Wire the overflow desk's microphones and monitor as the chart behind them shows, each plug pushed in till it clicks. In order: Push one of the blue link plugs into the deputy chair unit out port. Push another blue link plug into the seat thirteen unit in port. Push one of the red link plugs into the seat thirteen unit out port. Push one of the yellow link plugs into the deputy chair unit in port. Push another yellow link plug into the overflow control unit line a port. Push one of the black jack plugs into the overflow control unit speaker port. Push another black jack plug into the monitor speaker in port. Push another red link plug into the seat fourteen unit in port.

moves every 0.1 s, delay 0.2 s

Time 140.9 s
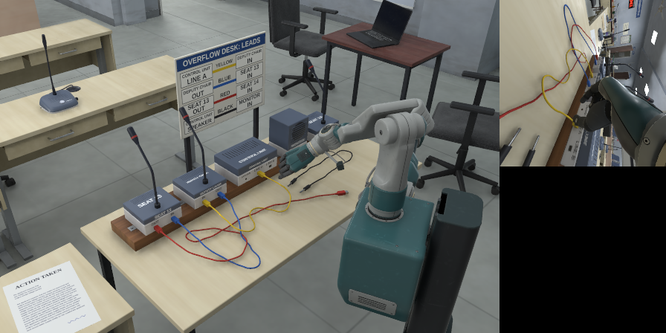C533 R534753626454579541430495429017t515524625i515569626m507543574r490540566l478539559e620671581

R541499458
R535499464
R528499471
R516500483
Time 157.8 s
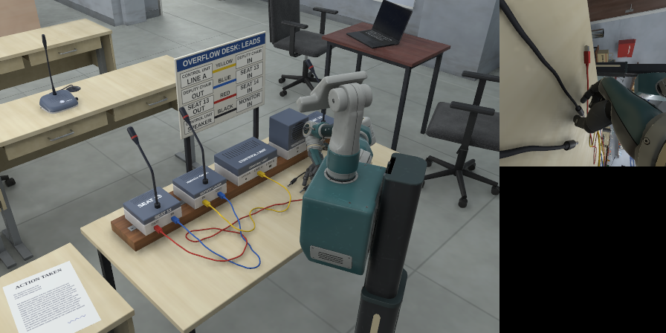C533 R557778647449574456565500424018t515524624i515569625m506544574r490540566l478539559e591704619

Rt500504500i500495500
hold
Rt501504500i501495500
Rt501504500i501495500
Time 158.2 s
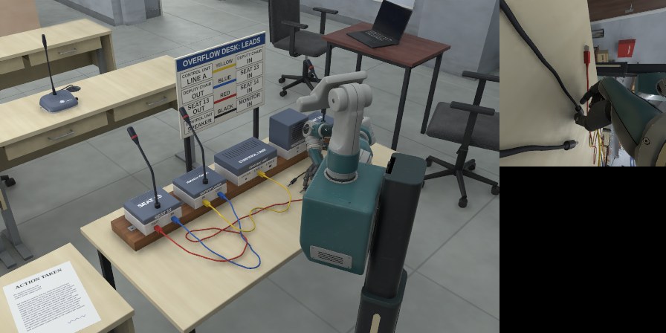C533 R557778647449574456565499424011t515529624i515566625m506544574r490540566l478539559e591704619

Rt501504500i501494500
Rt500504500i501494500
Rt500504500i501493500
R500498498t499500500i501492499
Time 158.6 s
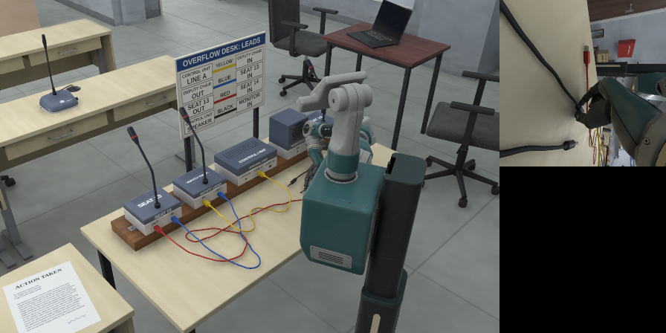C533 R557778647449574456565499424004t515534624i515562626m506544574r490540566l478539559e591704619

R500495498t501506498i502490497m500500499r500500499
R500491498t502515495i503485494m500500497r500500497l501500497
R501485498t502515495i502490496
R501486498t501511496i501492497m500500497r500500497
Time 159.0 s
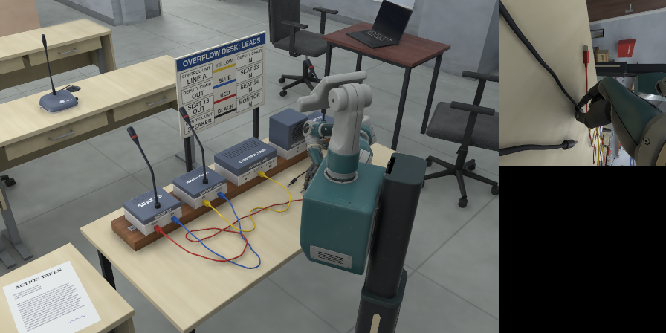C533 R557777647449574456565500424003t515533625i516558626m506544573r490540566l478539559e592703619

R501491498t501510497m500500497r500500497l501501498
Rm500500497l501501498
Rm500500497r500500497l500500498
Rm500500497r500500497l500500498
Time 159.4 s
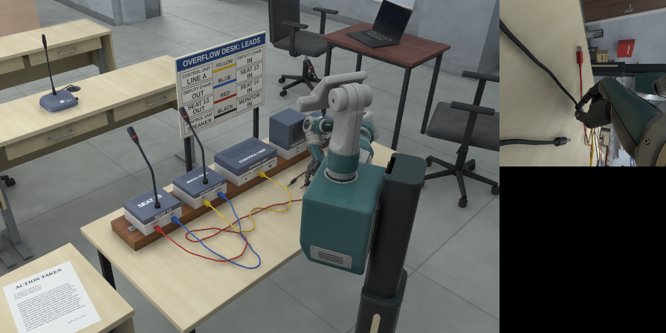C533 R557773647449574456565500424001t516535624i516559626m506544569r490540562l479540556e593699619

R500497498
R499488497m500500497r500501497l500501498
R499475497500501500500
R498458496501504500500
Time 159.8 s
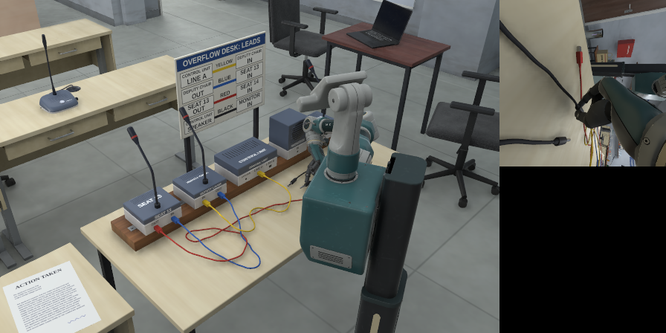C533 R557773647449574456565500424002t516535624i516559626m506544566r490540559l479540553e593699619

R495448495501506500500m500501498r500501499l500501499
R490451491500511500500t501510497i501489497
R485463487500516501500t501513496i502487496r500501499
R483476484500519501500t501515495i502485494r499501499
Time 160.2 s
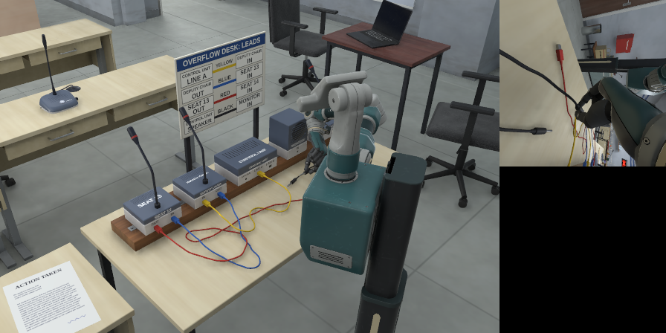C533 R556756646447575460560500420002t516535624i516559626m507545564r490541557l478541552e597685620

R483486484500520501500t502517494i503483493
R482493484500520501500t502519493i503482492
R482497485500520501500t502521492i504480492
R482498484500520501500
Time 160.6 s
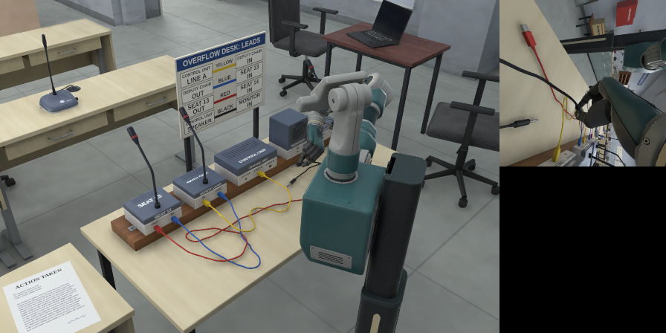C533 R548748641439575475538500407001t516535624i516558625m507545563r490542556l478542551e598666617

R483499484500521501500
R483499484500521501500i500479491
R483499484500520501500
R483499484500520501500t506519492
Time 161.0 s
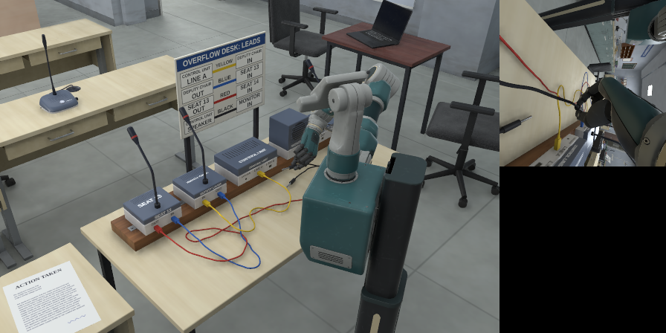C533 R541747636434575494510500400000t514536624i521558626m507545563r490542556l478542551e601656613

R483500483500520501500t509518493i495479490
R482500483500520500500
R482500483500519500500t512517493
R483500483500520501500i504481492
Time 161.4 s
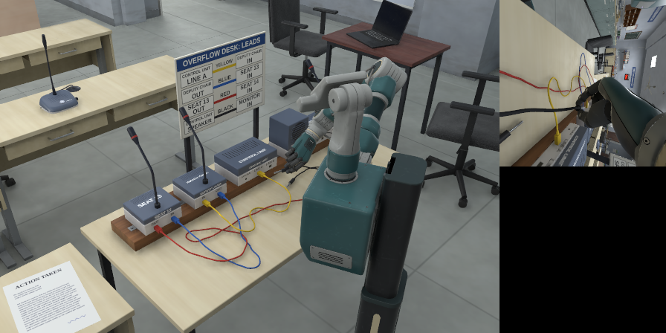C533 R534748631434574512482500402000t511538623i518558626m507545563r490542556l478542551e603650609

R483501483500520501500
R482501483500520501500t500520492
R481501485500520500500
R479502487500520500500
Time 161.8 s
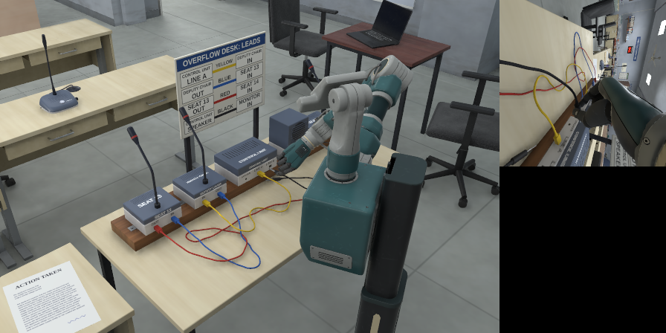C533 R526748625440574530456500410000t523536624i516558625m507545563r490542556l478542551e607647606

R476504491500519500500t497520492
R473507499500515501500
R472508509500510500500
R475508515500506500500t497516494i502483493
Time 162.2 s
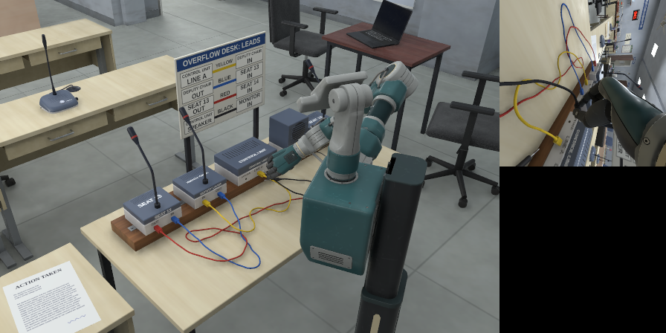C533 R518749621451575544433500426000t521536624i516558625m507545563r490542556l478542551e611652606

R481507515t498518493i503481492
R489503509t498516494i503483493r500501499
Rt498510497i502489497l500500499
R500499499t498508497i501491497
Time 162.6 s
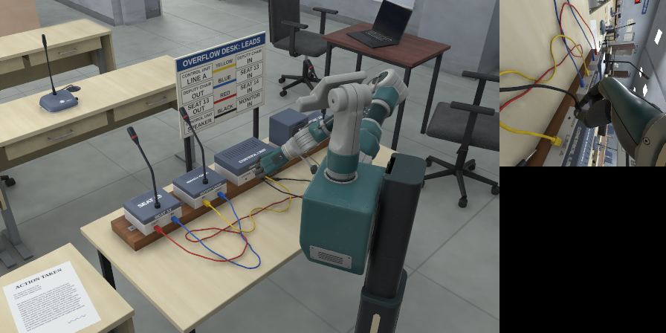C533 R509753627454575548428500431001t519536624i516558625m507545563r490542556l478542551e607660611

hold
Ri501491497
Rt501510497
hold
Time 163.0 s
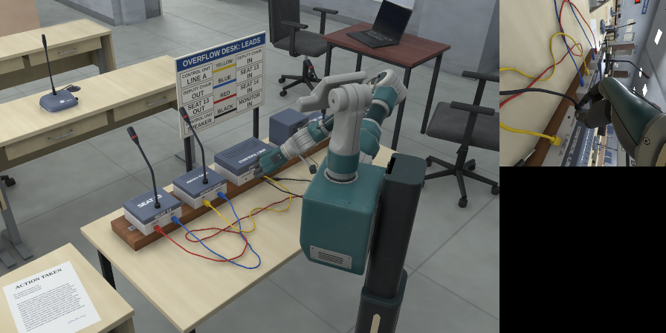C533 R508753628454575548428500431002t516535624i516558626m507545563r490543555l478542550e606660612

R500499499
hold
hold
hold
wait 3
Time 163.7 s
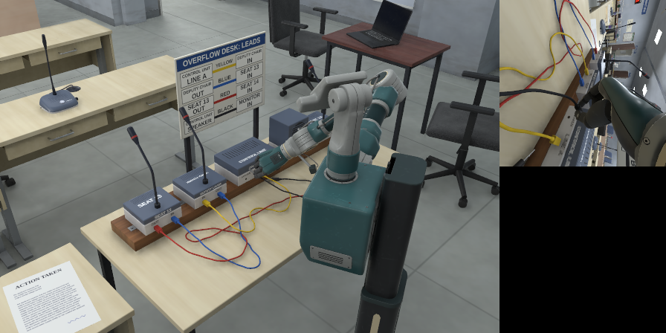C533 R508753628454575548428500431002t516535624i516558626m507545563r490543555l478542550e606660612

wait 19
R501518500498500498500
R501535500496501496500
R498535503495501497500
R494519505497501498500t500511497i501490497
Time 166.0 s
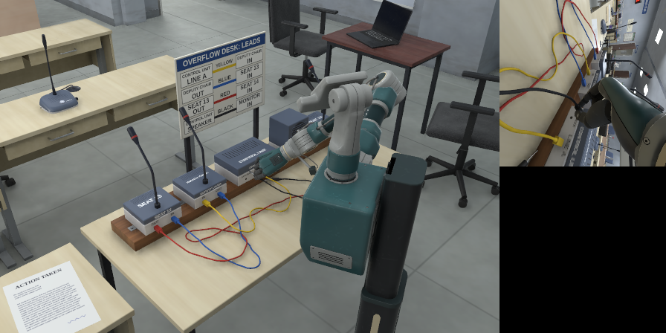C533 R509757628455576546428500431002t516535624i516558626m507545563r490543555l478542550e606661613

R494506505t500513496i502488496
R496501502t500509497i501491497
hold
R500499500
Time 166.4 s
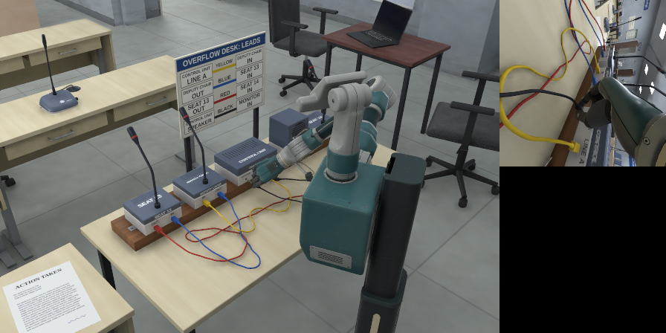C533 R507765630458579544427499431001t515536624i516559626m507545563r490543555l478542550e601668617

hold
hold
hold
R500499499500502501500t502512496i502489496
R499500500500503501500i502488496
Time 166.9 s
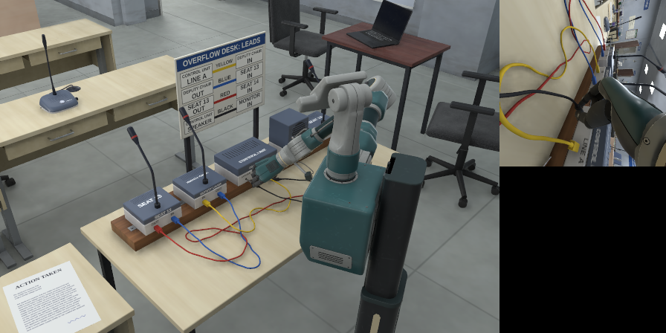C533 R506765630458579544427499431002t515535624i516558626m507545563r490543555l478542550e600668617

R498500501t502513496
R498500502
R497499502
R496499503
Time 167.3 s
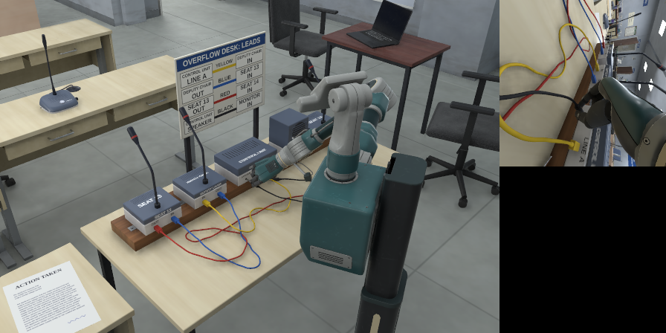C533 R506765631458579545426499433001t515536624i516558626m507545563r490543555l478542550e601669617

R494499504
R494499505
R495499504
R496499504
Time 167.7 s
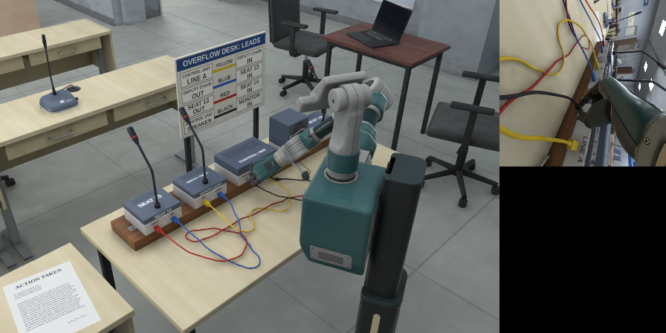C533 R504765633458579545426499433001t515536624i516559626m507545563r490543555l478542550e599669617

R496499503t501515495i503485494
Rt501518494i503482493
Rt500521492i503480492
Rt500524490i503478490
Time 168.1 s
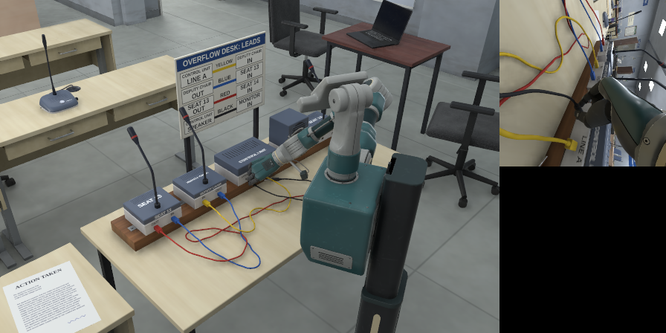C533 R503765634458579545426498433001t517536624i517558625m507545563r490543555l478542550e598670618

Rt501526489i505476489
R500500499500500500500t501527488i504474488
hold
hold
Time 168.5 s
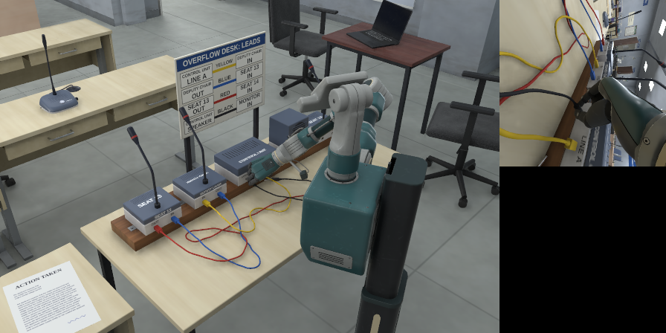C533 R503765634458579545426498433000t517536624i517558625m507545563r490543555l478542550e598670618

hold
R500499499
hold
hold
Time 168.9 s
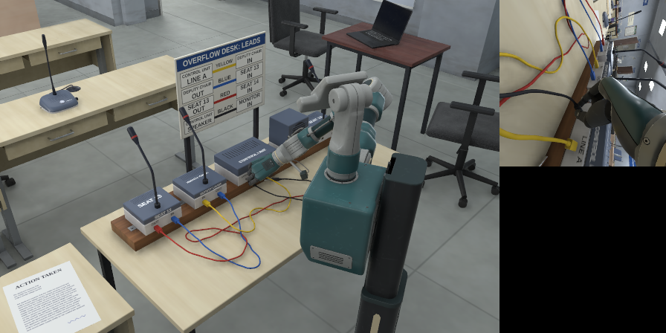C533 R503765634458579544426498433000t517536624i517558626m507545563r490543555l478542550e598670618

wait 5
Rt502521491i503479490
Rt501508497i501492497
Rt500499500i501500500
Rt500499500i501501500
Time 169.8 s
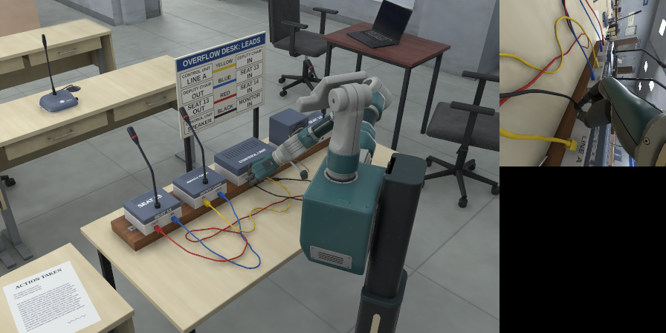C533 R503765634458579544426498433000t517536624i516558625m507545563r490543555l478542550e598669618

Rt500499500i501502500
Rt500499500i500502500
Rt500496500i500505500m500500501r500499501l500500501
Rt499496500i499504500m500499505r500498504l501498503
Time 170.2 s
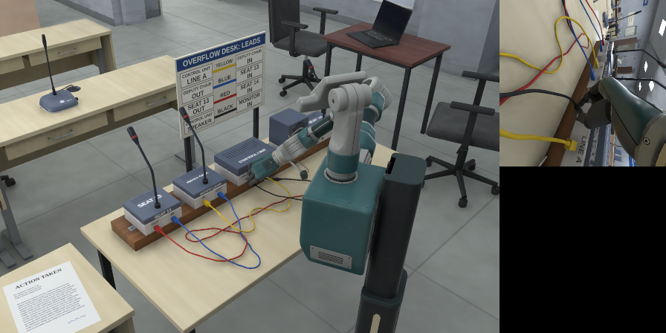C533 R503765634458579545426498433004t517533624i517560625m507545563r490543555l478542550e598669618

Rt498496500m500500506r500497505l501498505
Rt498499500i498501500m500500506r500499506l501497505
Ri499500500m500501504l501499505
Rm500500502r500500502
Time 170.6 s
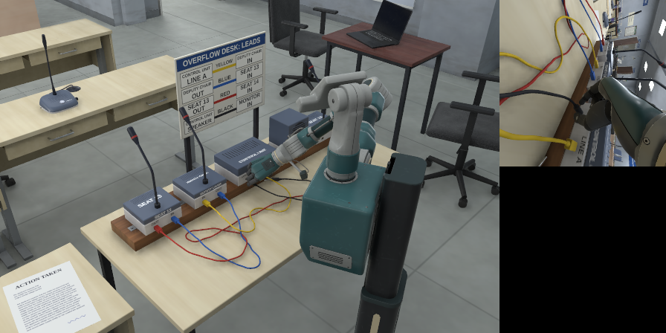C533 R503765634458579544426498433010t516529624i516564626m507545568r490540560l478540554e598669618

R501499498m500500502r500500502l500501503
R503500497r500500502l500500502
R506500494501500500500m500500502r500500502
R508500492r500500502
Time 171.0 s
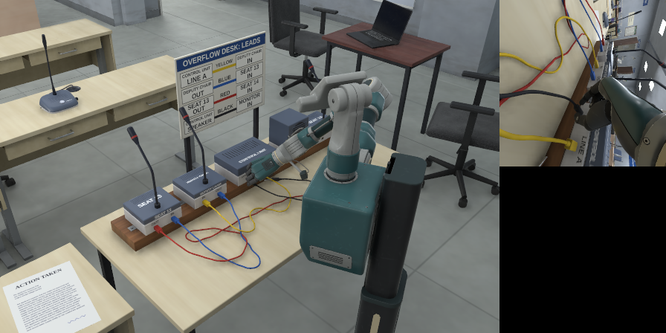C533 R503765634458579544426498433010t515529624i515564626m507545571r490541563l478539559e598669618

R509500490
R507500492m499499501
hold
Rm500499501
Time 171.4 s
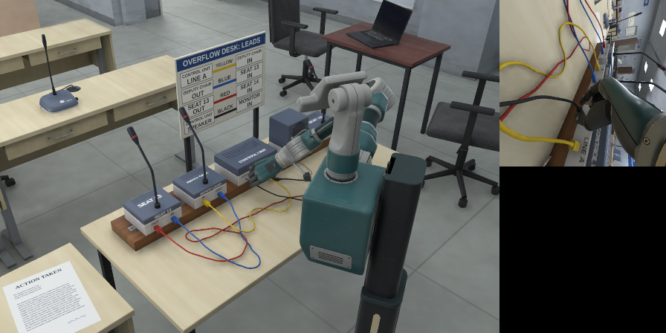C533 R506766631458579545426499433010t515529624i515564626m507545573r490541566l478539560e601669617

hold
hold
Rt500504500i500495500
hold
Rt500504500i500494500
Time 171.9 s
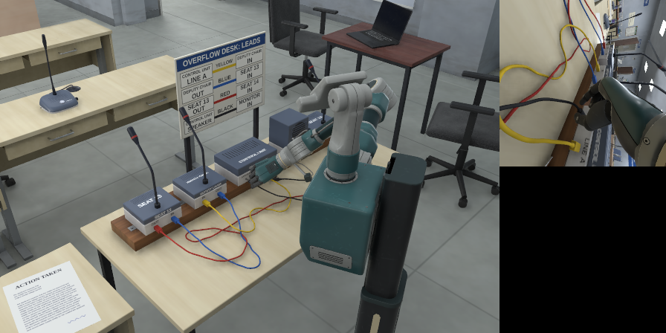C533 R506766630458579545426499433009t515529624i516564626m506544574r490541566l478539560e601669617

Rt500504500i501494500
Ri501494500
Rt500504500i501494500
Rt500504500i501495499
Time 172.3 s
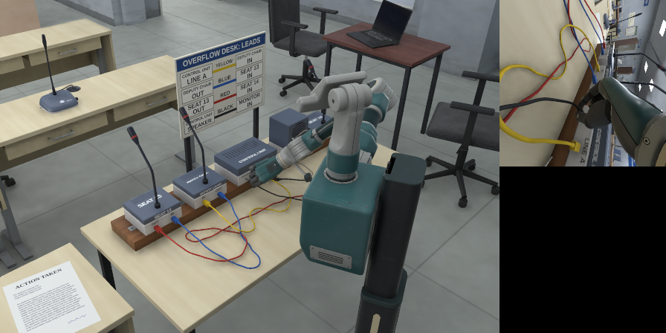C533 R506766630458579545426499433000t515535624i516557626m506544574r490541566l478539560e601669617

Rt500502499
Rt501510497i502488496m500500498r500500499l500501498
Rt502516494i503482493m500500497r500500497l501500497
Rt502518494i503480492m500500497l501501497
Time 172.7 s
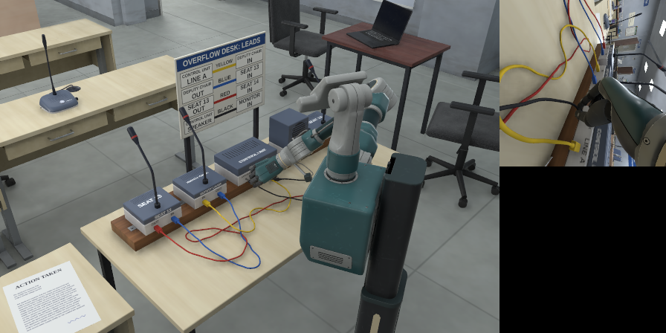C533 R506766630458579545426499433000t515536624i517554626m506544574r490541566l478539560e601669617

R500500499t501516495i501483493m500500497r500500497l501501497
R500500500t500509497i498489496m500500497r500500497
R498499503t501507498i500492497m500500497l500500498
R495499506m500500497r500501498l500501498
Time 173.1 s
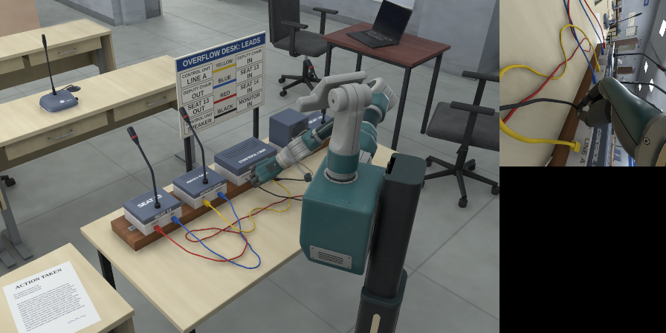C533 R506766630458579545426499433000t515538624i518552626m507544570r490541562l479540556e601669617

R493499508i501491497
R491499511
R489499513501501501500m500500501l500499501
R488499516r500500501
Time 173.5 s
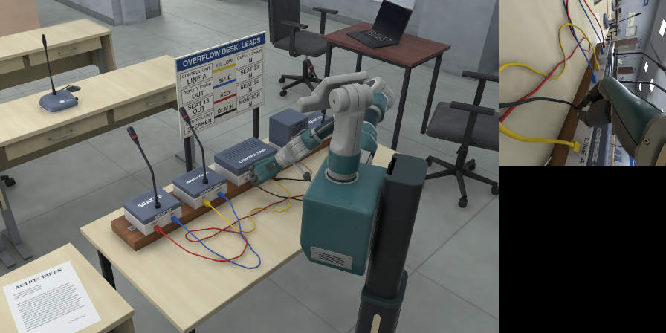C533 R506765631459580544426499433000t517537624i517551626m507544567r490541560l479541554e600669617

R487500519t498510497
R487500520m500500501
R487500521i501494498
R488500519
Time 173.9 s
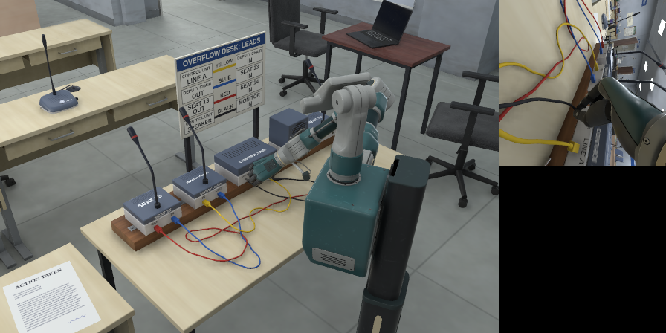C533 R505765631459580543426497433000t519535625i518548625m507544568r490541561l478540555e598670618

R491501516
R492502514
hold
R491501514
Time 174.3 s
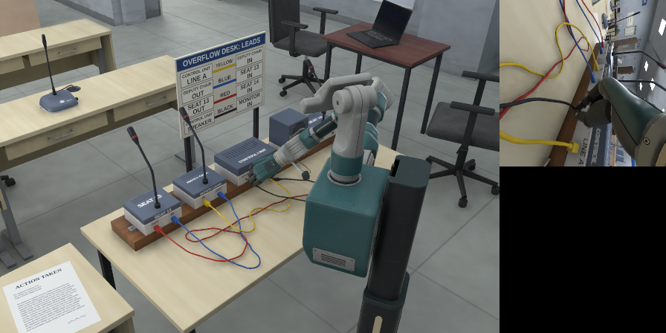C533 R505765631459580543426498433000t520534625i519548625m506544568r490541561l478540555e597669618

hold
hold
R489501517
R487501520
R486500522
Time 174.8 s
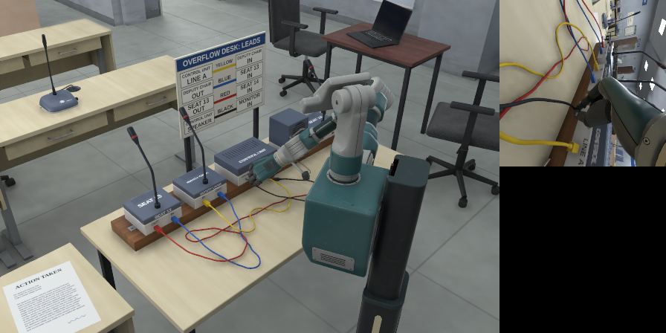C533 R505765631459580543425498433000t520534625i519548625m506544568r490541561l478540555e598669618

R485501523
R488501520
R491502515
R495506507
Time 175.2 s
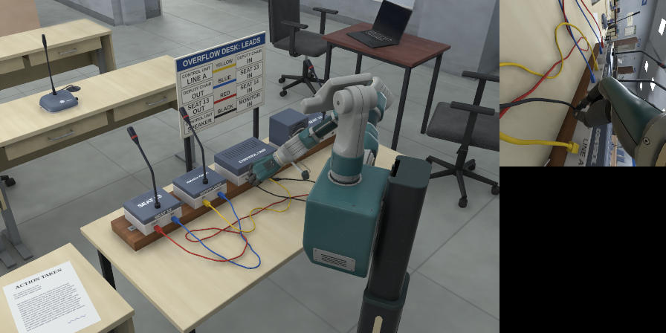C533 R504765632459581543426497433000t522533625i519548625m506544568r490541561l478540555e596669619

hold
hold
hold
R497501500500500500500
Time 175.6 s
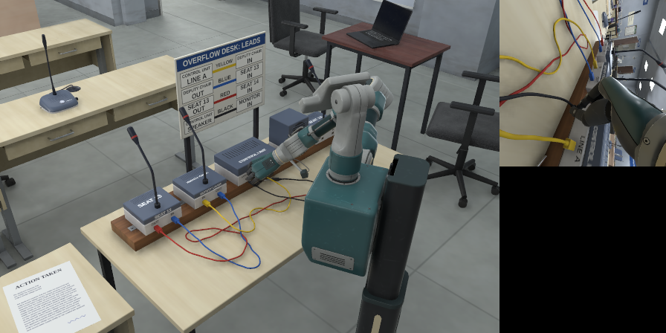C533 R503764633459580544425498433000t529536624i518549625m506544568r490541561l478540555e597669618

hold
hold
R497501502t488510498i500493497l501500501
Rt489510498
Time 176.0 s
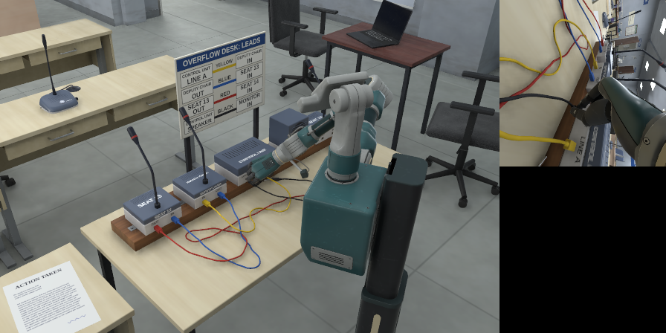C533 R504764633459580544425498434000t527536624i518549625m506544568r490541561l478540555e597668618

hold
hold
R499500500500500500500
hold
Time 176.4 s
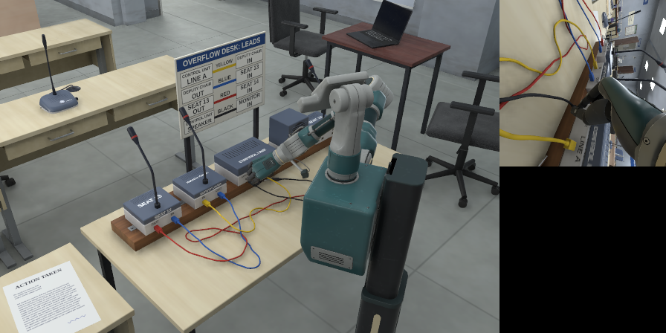C533 R504764633459580544425498434000t527537625i517549625m507544568r490541561l479540555e598668618

R498501500
hold
Rt492510497i502491497l500500499
R499500499500500500500
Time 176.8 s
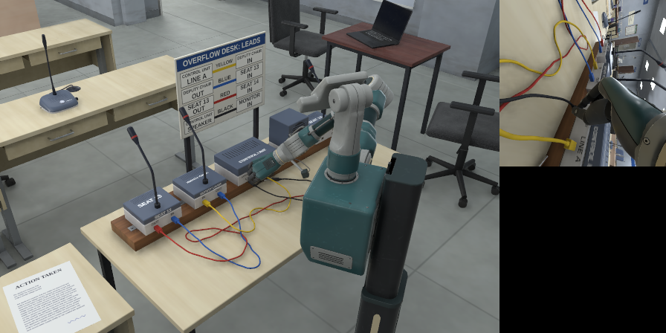C533 R504764632460580544425498434000t525538624i517549625m507544568r490541561l479540555e598667618

Rt492511496i502490496m500500499r500500498l500501499
Rt492508498i501493498r500500499
R499501500
Rm500500501r500500501l500500501
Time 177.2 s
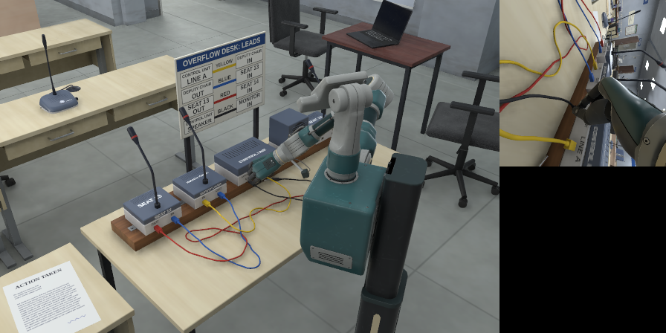C533 R504764632460580544425498434000t523539624i518548625m507544568r490541560l479540554e598667618

Rt493504498i500498499
Rt493494499i498510501m500500504r500500502l501499503
Rt493486500i497521502m500500506r500501503l500499504
Rt494485500i497526502r500501503l500499504
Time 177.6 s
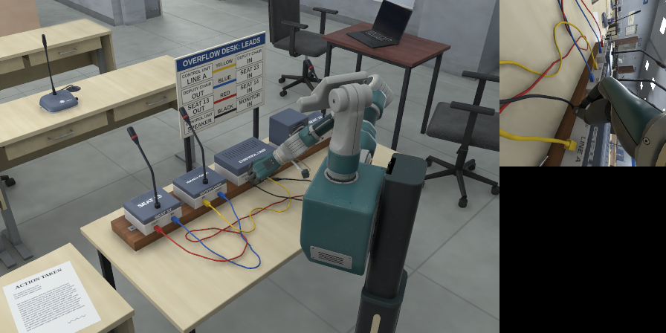C533 R504764632460580543425498434000t522538625i518547624m507544568r490541561l478540555e598667617

Rt498489500i498519500m500500502r500500502
Ri499507499m500500501
Rt500499500i500500499r500499501
Ri500498500
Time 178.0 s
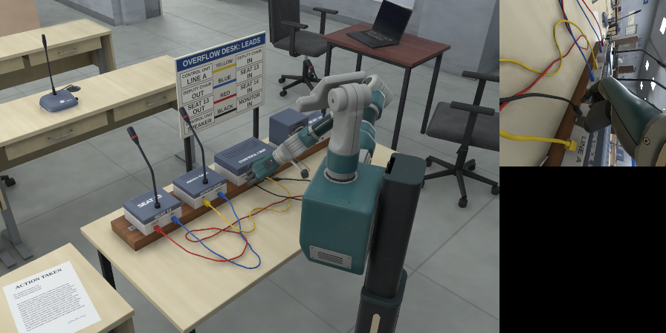C533 R504764633460580544425498434019t515524624i515572626m507544574r490542564l478539559e598667618

Rr500499501
hold
R497501503501500501500t500501500r500499501
R493504508502500502500
R494506509503499502500
R498507505504498503500
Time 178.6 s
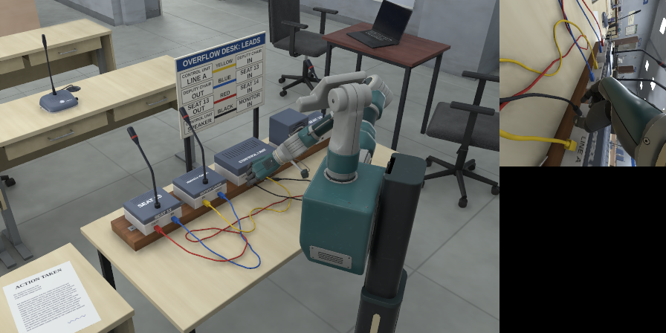C533 R504764633459580544425498434019t515523624i515571626m507543574r490541565l478539559e598668618

R500505502505498504500
R500505500505498504500
R500503500504498503500
hold
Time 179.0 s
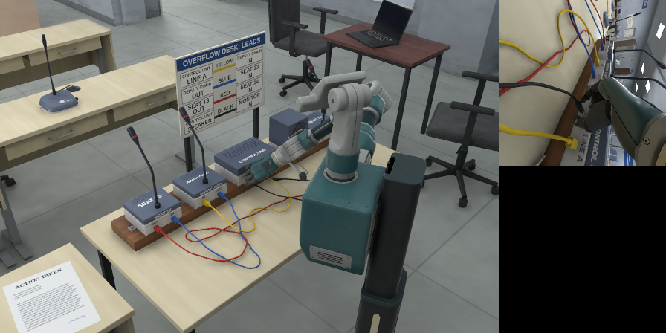C533 R502767636455576547427498432018t515524624i515571626m507543574r490540566l478539559e599674618

hold
hold
R505499494t500504500i500496500
R508498490500500499500t500505500i500495500
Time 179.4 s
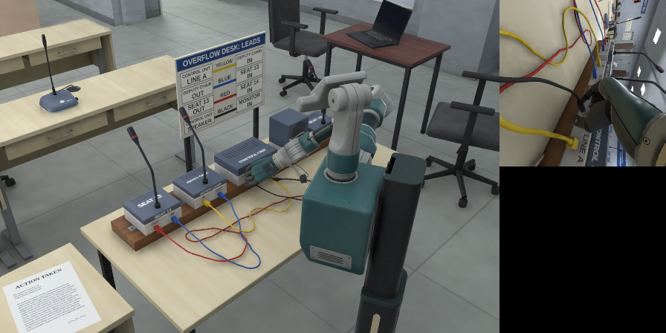C533 R501767636452573549428499431018t515524624i515571626m507543574r490540566l478539559e600676618

R510497488i500495500
R511497488499501499500t500504499i501496499
R511497488t500501500i500499500
R510498488t500504499i501495499m500500499
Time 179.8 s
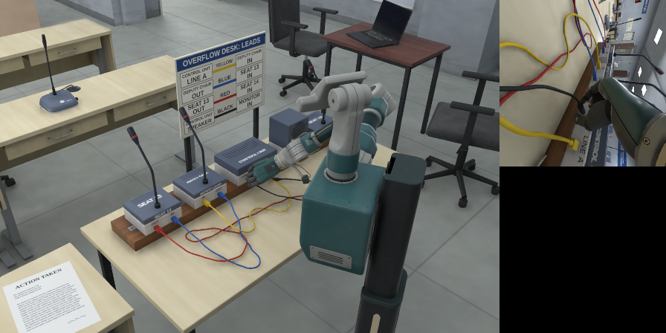C533 R504767634453574549428500431012t515528624i515567626m507543574r490540566l478539559e602674617

R506499491t500510497i501489497m500500497r500500497l501500498
Rt499499500i499501500m499500500r499500500l501500500
Ri499505501r500500501
Rm500500502l500500501
